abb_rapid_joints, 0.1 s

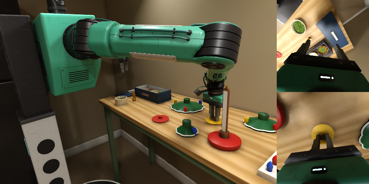R joints 74 66 -98 94 -99 68 -134, 553 -452 23, 1 0 -100, 27 96 0, 20. L joints 110 51 -115 113 98 -77 6, 536 258 221, 0 1 -100, 79 62 0, 87. Torso joints 686. Base. Camera -183 -828 393, 59 76 -27, 78 -63 -9
T_ROB_R: MoveAbsJ [73.9,66.0,-97.8,94.1,-98.9,67.8,-134.0], vmax, fine, tool0;
T_ROB_R: g_MoveTo 20.2;
T_ROB_L: MoveAbsJ [110.1,51.4,-114.7,112.6,97.9,-77.4,5.7], vmax, fine, tool0;
T_ROB_L: g_MoveTo 86.5;
Set_torso [686.5];
Set_base [0.0,0.0,0.0];

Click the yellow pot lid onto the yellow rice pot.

T_ROB_R: MoveAbsJ [75.9,65.7,-96.6,96.9,-98.5,70.7,-132.0], vmax, fine, tool0;
T_ROB_R: g_MoveTo 0.0;
T_ROB_L: MoveAbsJ [110.1,51.5,-114.7,112.6,97.9,-77.4,5.6], vmax, fine, tool0;
